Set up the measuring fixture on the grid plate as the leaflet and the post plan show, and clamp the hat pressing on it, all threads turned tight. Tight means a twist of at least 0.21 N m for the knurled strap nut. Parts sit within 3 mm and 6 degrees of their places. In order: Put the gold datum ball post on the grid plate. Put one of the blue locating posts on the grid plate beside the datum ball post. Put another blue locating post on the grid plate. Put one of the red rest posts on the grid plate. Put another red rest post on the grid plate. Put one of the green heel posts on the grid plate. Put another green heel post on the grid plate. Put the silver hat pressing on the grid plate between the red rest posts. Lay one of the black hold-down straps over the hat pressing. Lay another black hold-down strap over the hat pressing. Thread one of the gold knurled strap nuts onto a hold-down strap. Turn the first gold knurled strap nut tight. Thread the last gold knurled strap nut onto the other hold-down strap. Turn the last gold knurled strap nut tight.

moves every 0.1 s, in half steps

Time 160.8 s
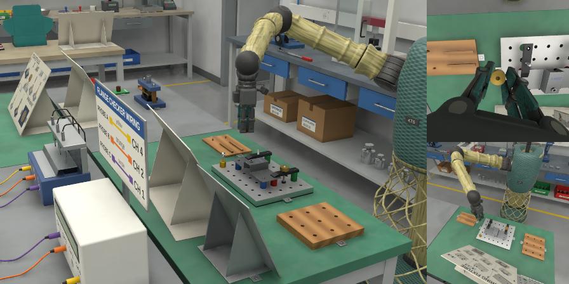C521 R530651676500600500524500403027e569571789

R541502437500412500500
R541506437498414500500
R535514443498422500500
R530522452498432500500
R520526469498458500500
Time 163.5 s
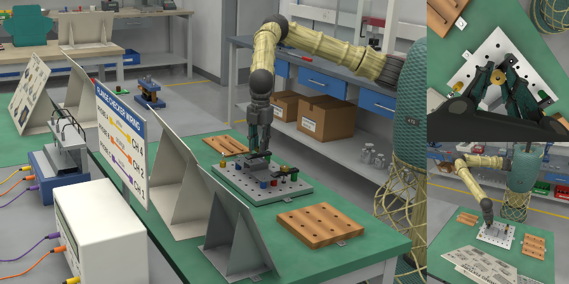C521 R540663660501600500584500446027e563578776

R500508500
hold
R500504500
hold
hold
R500504500500544500500
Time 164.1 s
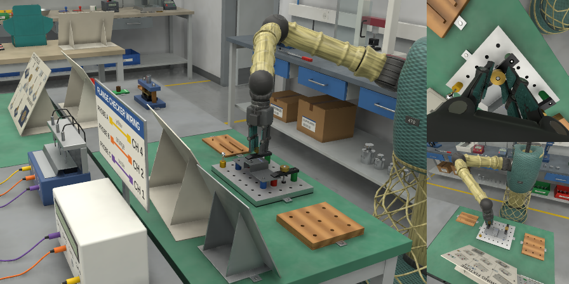C521 R540664660500600500582500443027e563579775

R500504500500588500500
R500504500500604500500
R500504500500606500500e509472489
R500504500502606498500
R500504500502606498500
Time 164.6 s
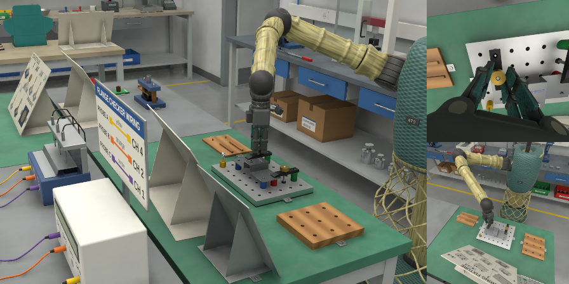C521 R540664660500600500498500400027e565572773

R500504500502606500500
R500504500502606500500
R500504500502606498500
R500504502502606498500e516464482
R500504502502606498500
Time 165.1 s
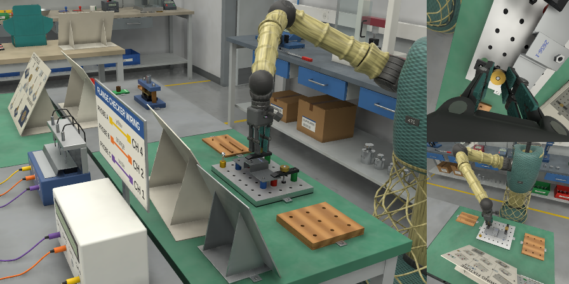C521 R540664660500600499415499447027e568564770

R500504502504606498500
R500504502504606498500
R502504502504608498500
R502504502502610498500
R502506502502610498500e524456467
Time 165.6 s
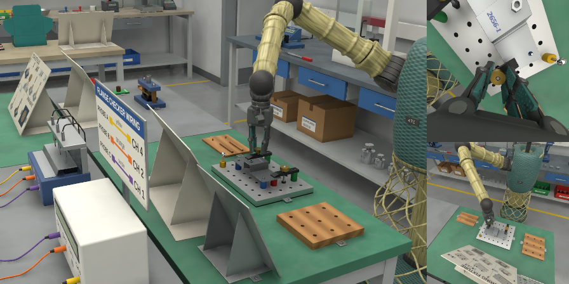C521 R540664660499600499410500544027e574554764

R502506504504612498500
R504506503503612496500
R504506503502612498500
R504506503502610498500e535456454
R504506502502610498500
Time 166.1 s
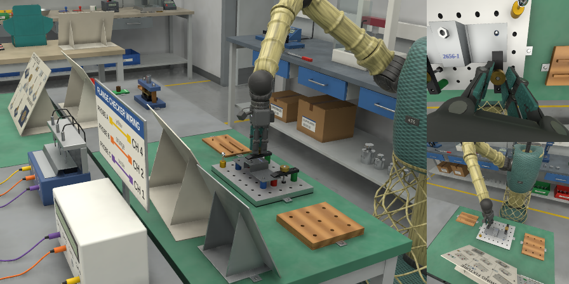C521 R540664660500600499493501600027e582542753

R506506501504610498500
R506506501504612498500
R506506501504612498500e546460434
R506508501504612498500
R506508501504610498500
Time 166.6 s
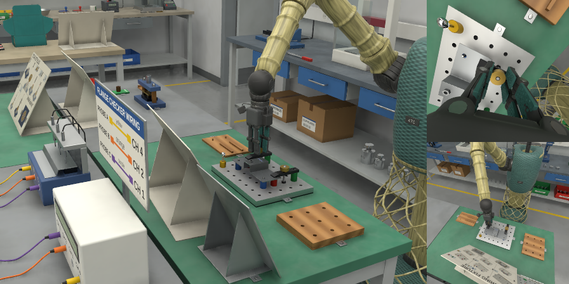C521 R540664660500600499583501556027e593531739

R506508501504590498500
R504506502504546500500
hold
R504506502502502498500
hold
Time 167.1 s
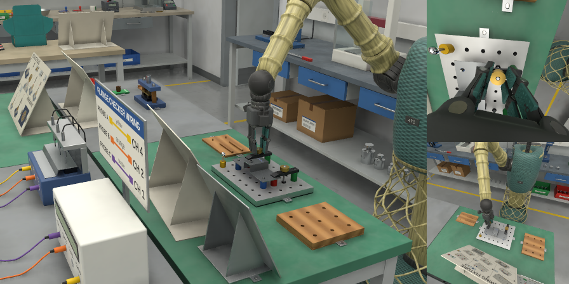C521 R540664660499600499596501528027e598528731

R500500500500500500500
hold
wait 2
R500500500500498500510
R500500500500498500509
R500500500500500500500
